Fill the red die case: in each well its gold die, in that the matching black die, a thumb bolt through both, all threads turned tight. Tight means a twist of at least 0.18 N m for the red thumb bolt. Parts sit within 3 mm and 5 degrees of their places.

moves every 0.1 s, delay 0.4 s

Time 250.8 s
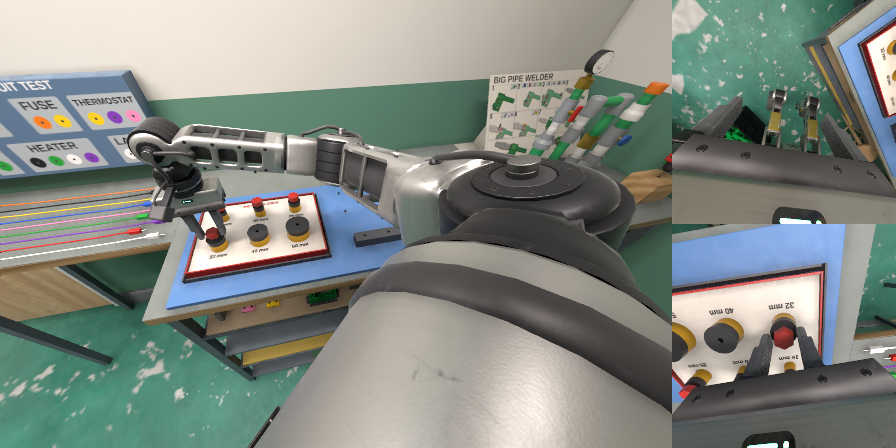C546 R433598338500600500412500452035e504553343 L418544254500600500560500580110e397506187 E447546

R500500501500446500500
R501500500500446500500
R500500500500447500500
R500500500500447500500
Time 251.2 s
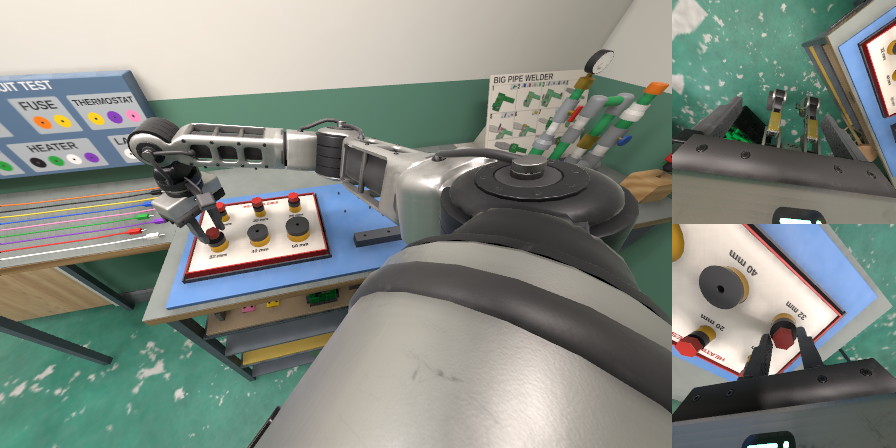C546 R433598338500600500474500403035e505550344 L418544254500600500560500580110e397506187 E447546

R500500500500447500500
R500500500500447500500
R499500500500447500500
R500500500500447500500
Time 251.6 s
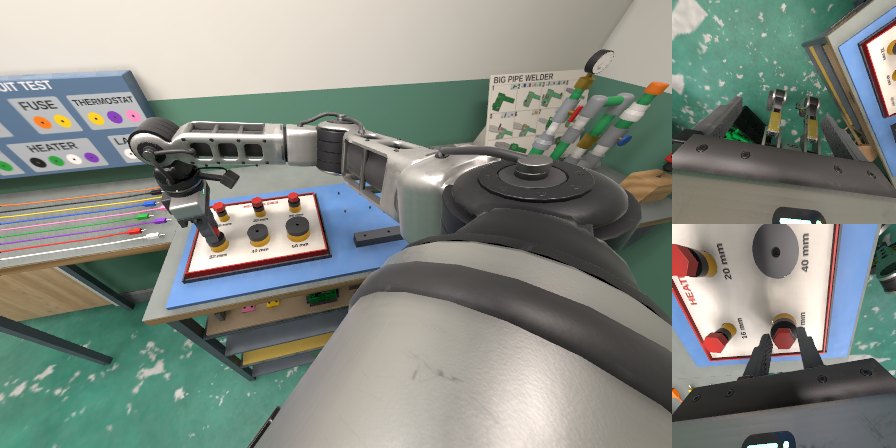C546 R433598338500600500552500415035e505548345 L418544254500600500560500580110e397506187 E447546

R500501500500447500500
R500500500500447500500
R500500500500447500500
R500500500500446500500
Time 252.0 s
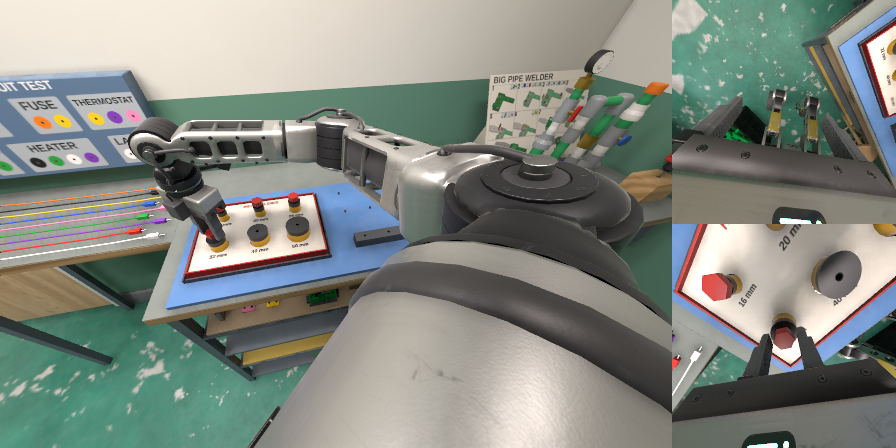C546 R433598338500600500595500468035e505547345 L418544254500600500560500580110e397506187 E447546

R500500500500446500500
R500500500500451500500
R500500500500470500500
R500500500500489500500
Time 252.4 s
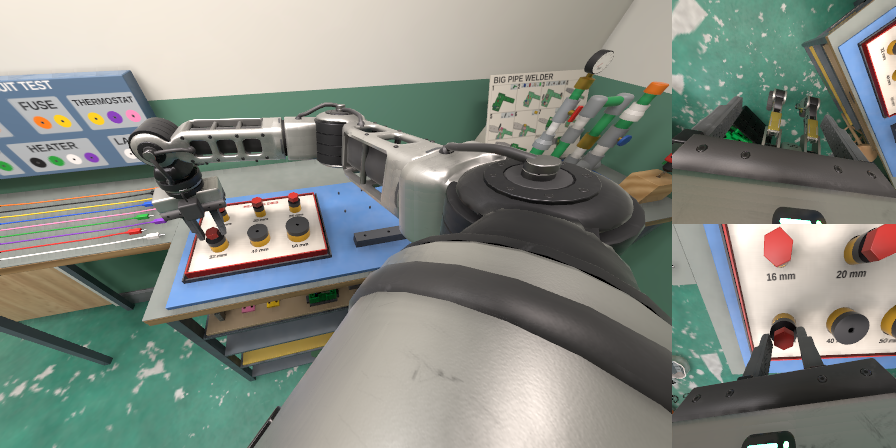C546 R433598338500600500583500555035e505545346 L418544254500600500560500580110e397506187 E447546

hold
hold
R500500500500500500465
hold
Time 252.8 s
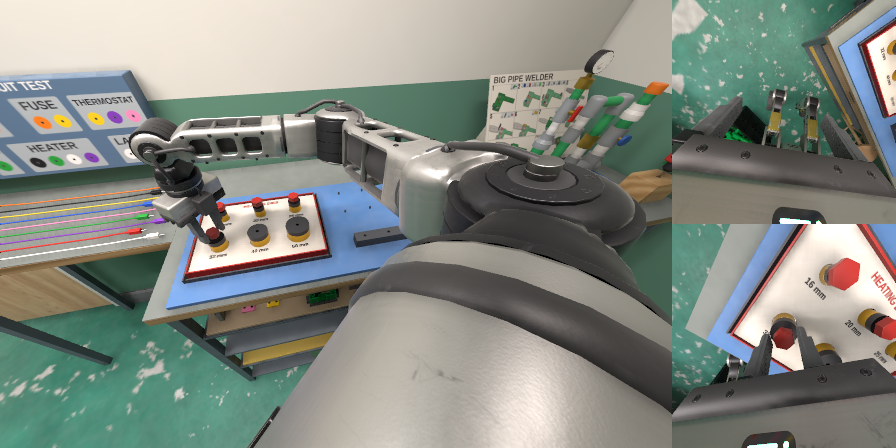C546 R433598338500600500541500591035e505544346 L418544254500600500560500580110e397506187 E447546

R500500500
hold
R500500500500504500500
R500500500500523500500
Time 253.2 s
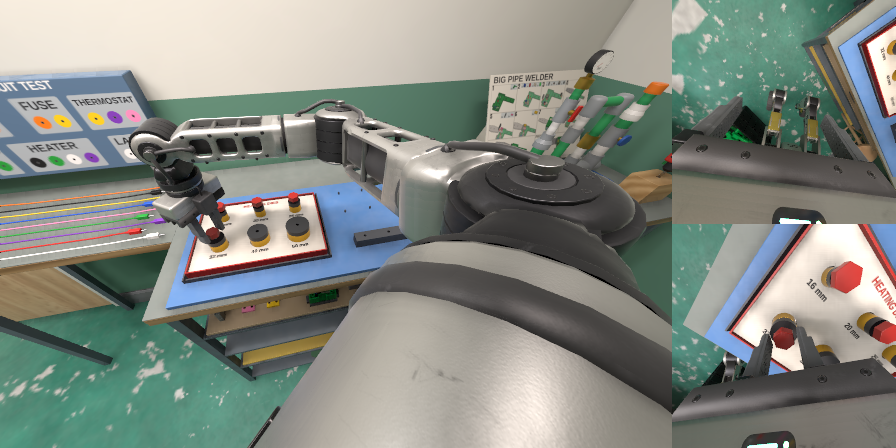C546 R433598338500600500539500592024e505544346 L418544254500600500560500580110e397506187 E447546

R500500500500542500500
R500500500500551500500
R500500500500553500500
R500500500500553500500
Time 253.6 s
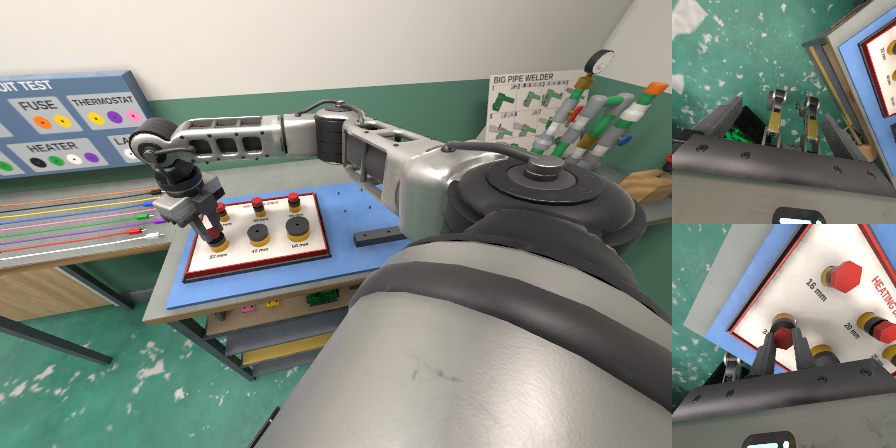C546 R433598338500600500541500591024e505544346 L418544254500600500560500580110e397506187 E447546

R500500500500553500500
R500500500500553500500
R500500500500553500500
R500500500500553500500
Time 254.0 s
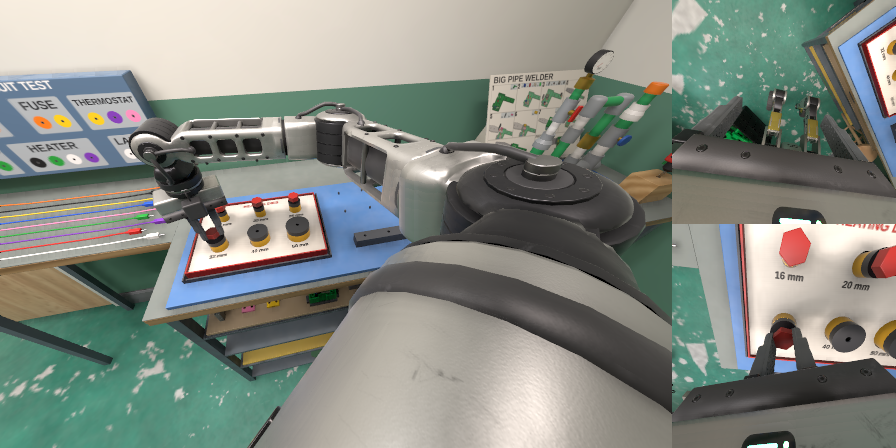C546 R433598338500600500591500542024e505545346 L418544254500600500560500580110e397506187 E447546

R500500500500554500500
R500500500500554500500e499507498
R500500500500553500500
R500500500500553500500
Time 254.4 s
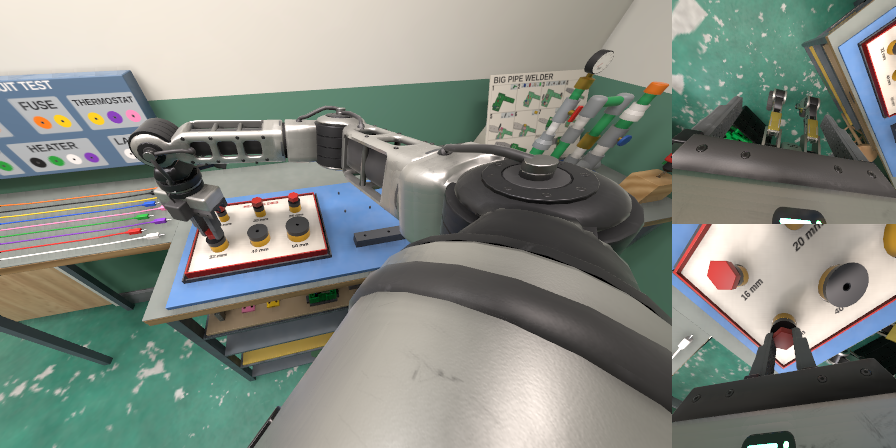C546 R433598338500600500593500464024e505547345 L418544254500600500560500580110e397506187 E447546

R500500500500553500500
R500500500500553500500
R500500500500553500500
R500500500500553500500
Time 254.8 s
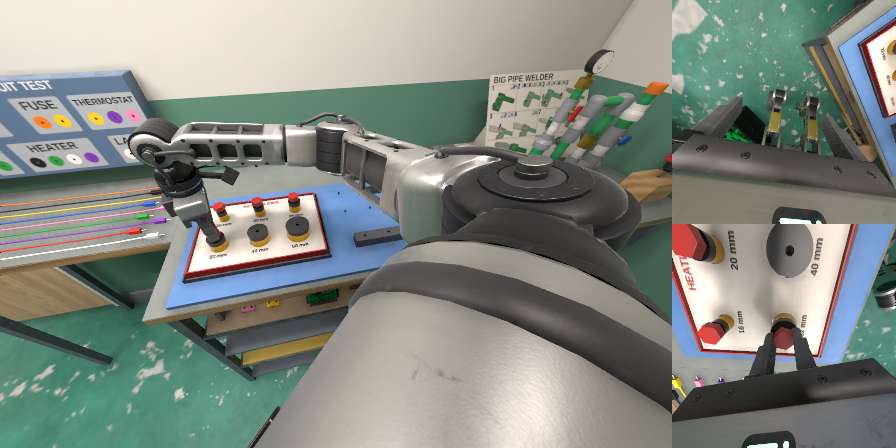C546 R433598338500600500539500408024e505549345 L418544254500600500560500580110e397506187 E447546

R500500500500553500500
R500500500500553500500
R500500500500553500500
R500500500500553500500
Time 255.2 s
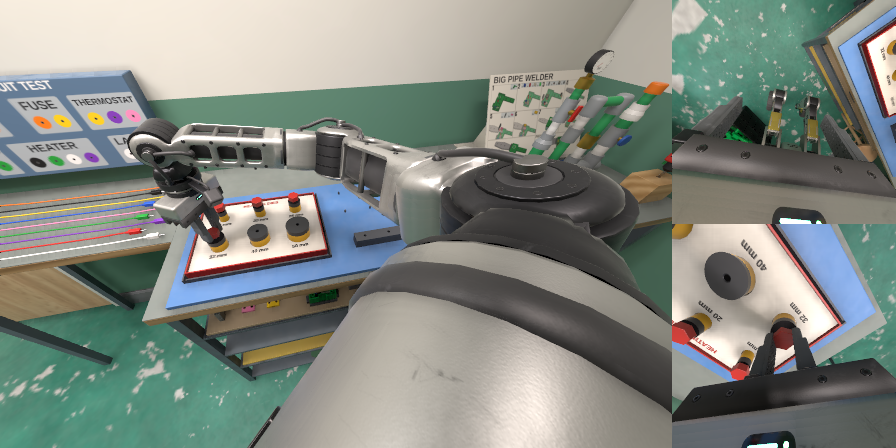C546 R433599338500600500452500412024e504552344 L418544254500600500560500580110e397506187 E447546

R500500500500553500500
R500500500500554500500
R500500500500554500500
R500500500500553500500e499509496
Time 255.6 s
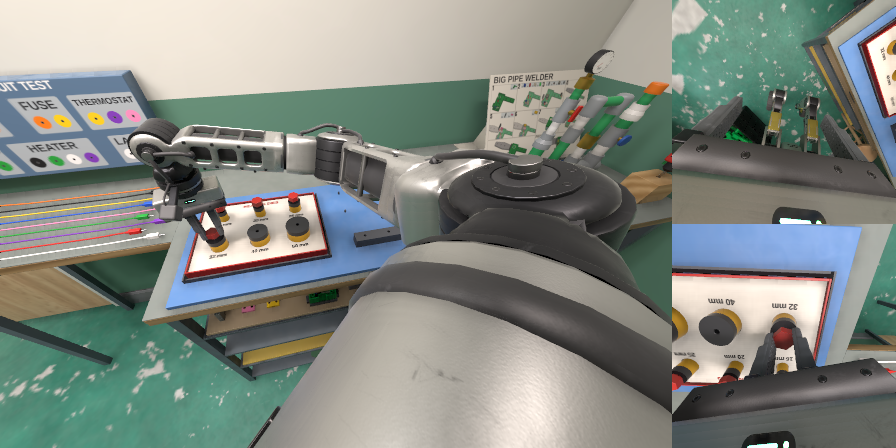C546 R433599338500600500407500464024e504554343 L418544254500600500560500580110e397506187 E447546

R500500500500549500500
R500500500500531500500
hold
hold
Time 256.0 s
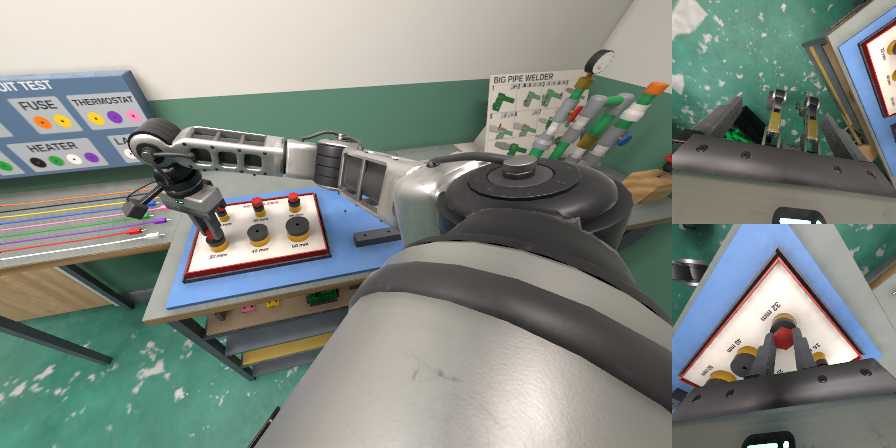C546 R433599338500600500414500552024e504557342 L418544254500600500560500580110e397506187 E447546

hold
R500500500500500500511
hold
hold
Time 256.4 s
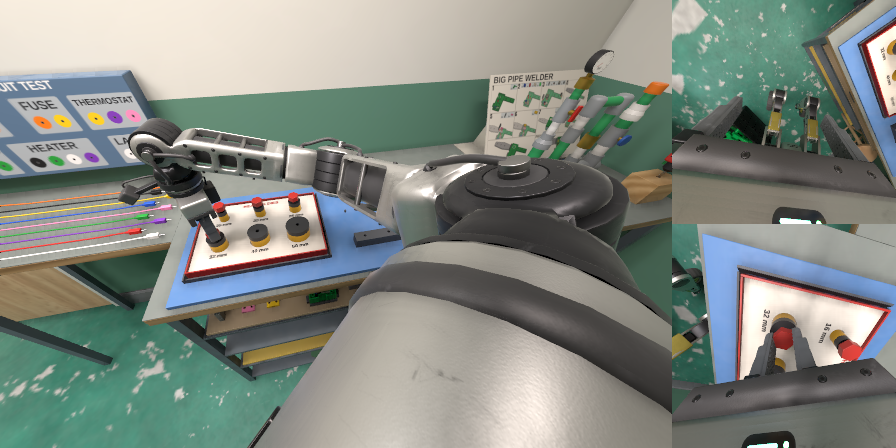C546 R433599338500600500439500579024e503559341 L418544254500600500560500580110e397506187 E447546

hold
R500500500500488500500
R500500500500467500500
R500500500500452500500
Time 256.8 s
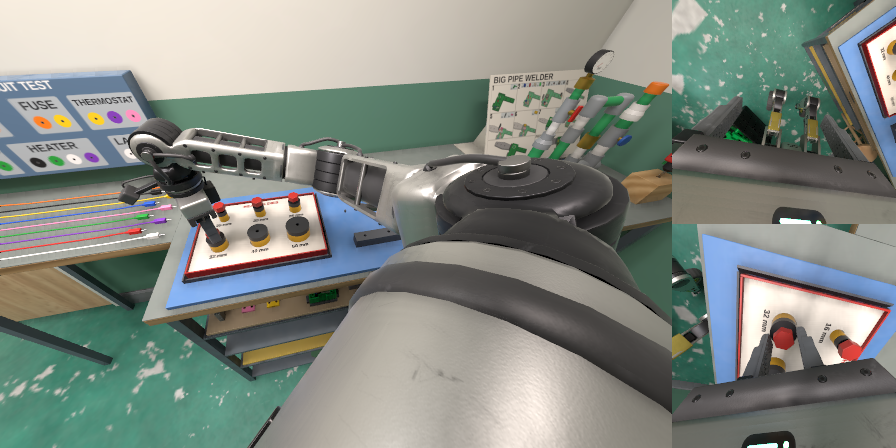C546 R433599338500600500439500579035e503559341 L418544254500600500560500580110e397506187 E447546

R500500500500447500500
R500500500500447500500
R500500500500447500500
R500500500500447500500
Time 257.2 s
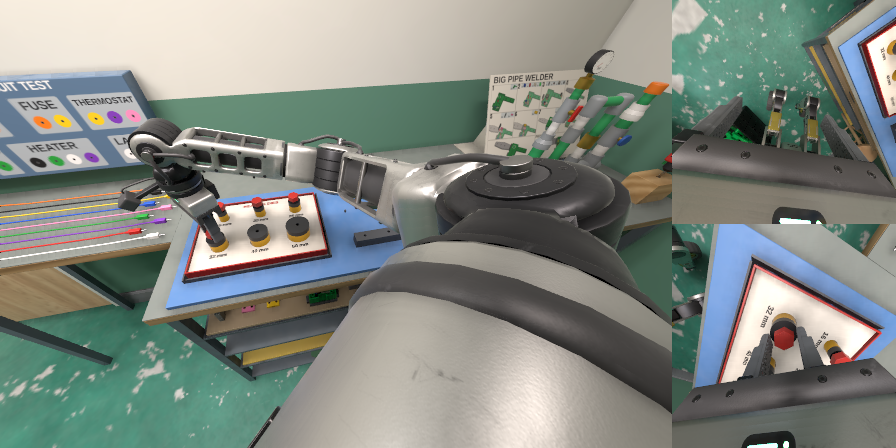C546 R433599338500600500417500556035e504558341 L418544254500600500560500580110e397506187 E447546

R500500500500447500500
R500500500500447501500
R500500500500447501500
R500500500500446500500
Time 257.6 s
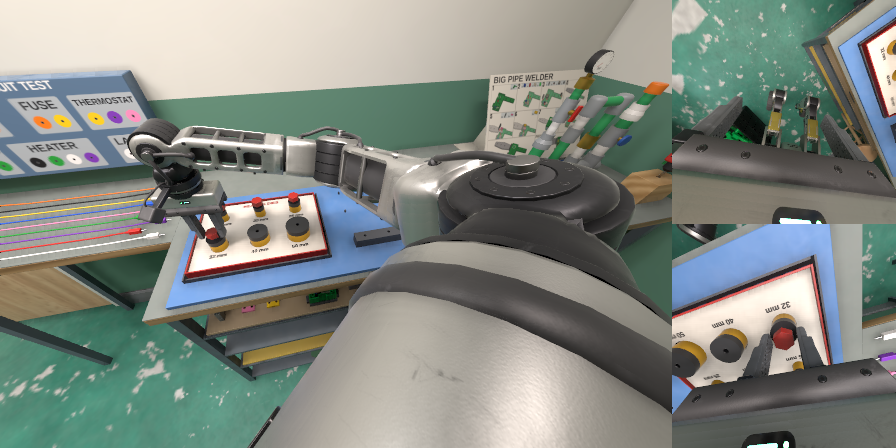C546 R433599338500600500405500469035e504554343 L418544254500600500560500580110e397506187 E447546

R500500500500446499500
R500499501500447500500
R500500500500447500500
R500500500500447500500
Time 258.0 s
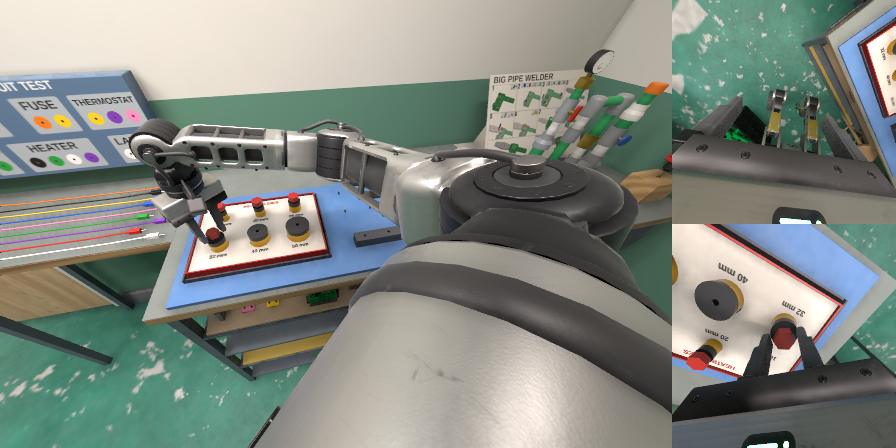C546 R433599338500600500457500410035e505551344 L418544254500600500560500580110e397506187 E447546

R500500500500447500500
R500500500500447500500
R500500500500447500500
R500500500500447500500
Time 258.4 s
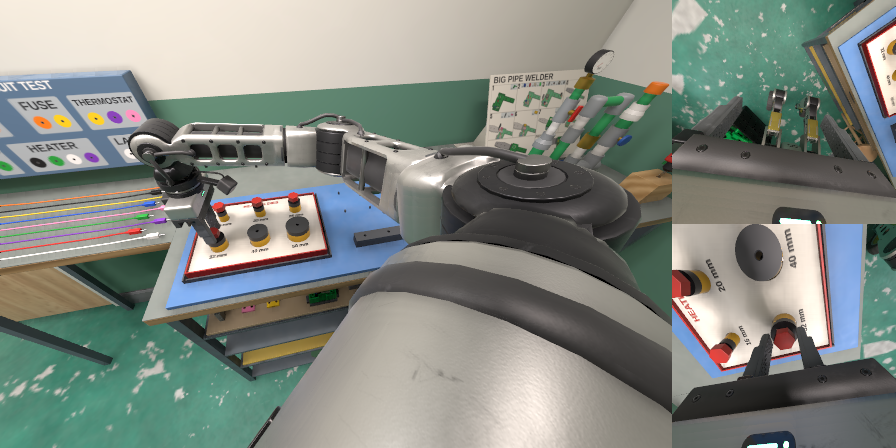C546 R433599338500600500525500403035e505550345 L418544254500600500560500580110e397506187 E447546

R500500500500447500500
R500500500500447499500
R500500500500446499500
R500500500500446500500
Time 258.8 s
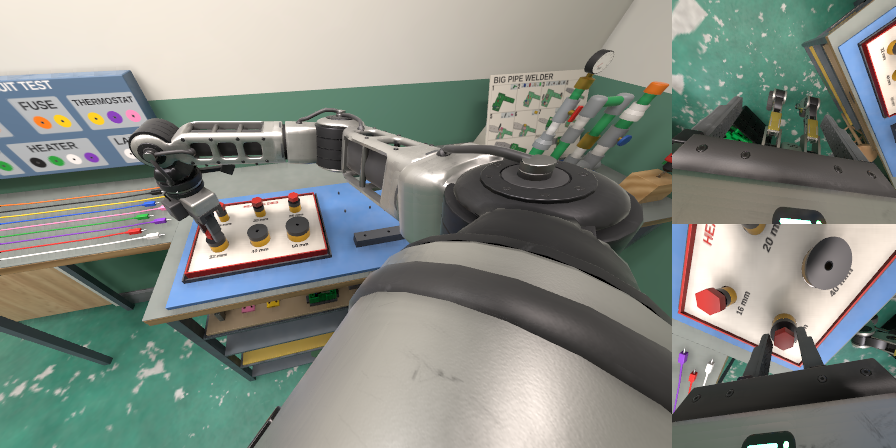C546 R433599338500600500587500451035e505548345 L418544254500600500560500580110e397506187 E447546

R500500500500447500500
R500500500500447500500
R500500500499447500500
R500500500500459500500
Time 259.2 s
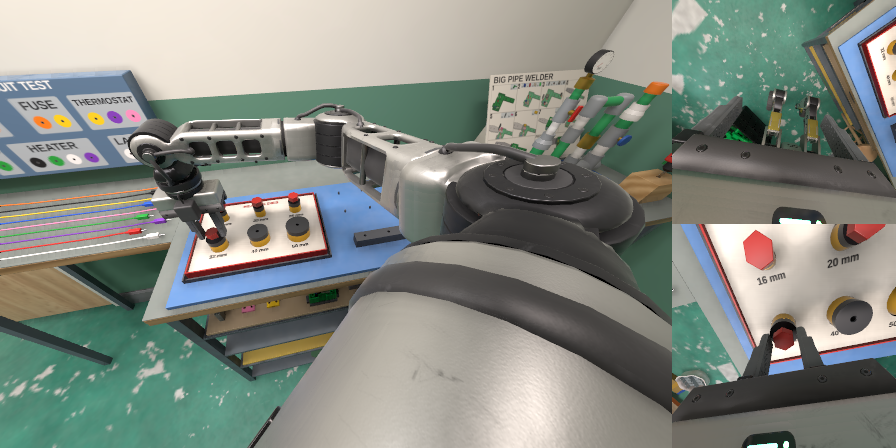C546 R433599338500600500596500530035e505546345 L418544254500600500560500580110e397506187 E447546

R500500500500480500500
hold
hold
R500500500500501500465
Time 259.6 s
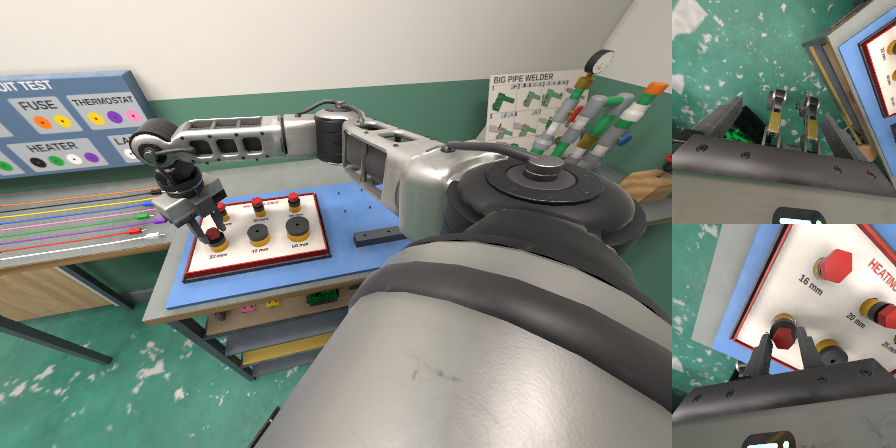C546 R433599338500600500547500588035e505544346 L418544254500600500560500580110e397506187 E447546

hold
hold
hold
R500500500500503500500
